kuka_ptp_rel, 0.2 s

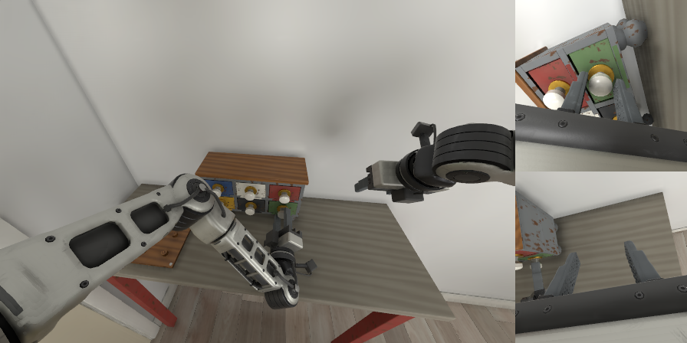R joints 121 56 -123 125 66 -61 -107, 472 -216 236, 56 2 -83, 5 -100 0, 62. L joints 70 -5 -137 86 -8 -105 -169, 482 -8 77, 100 4 0, -2 57 -82, 36. Torso joints 482. Base. Camera 125 13 528, 78 13 -62, 16 -99 0

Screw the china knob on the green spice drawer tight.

R: PTP_REL {A1 0.00, A2 0.07, A3 -0.02, A4 0.02, A5 -0.02, A6 0.03, A7 -0.04}
L: PTP_REL {A1 -3.49, A2 3.32, A3 5.30, A4 0.05, A5 -6.40, A6 1.15, A7 17.75}
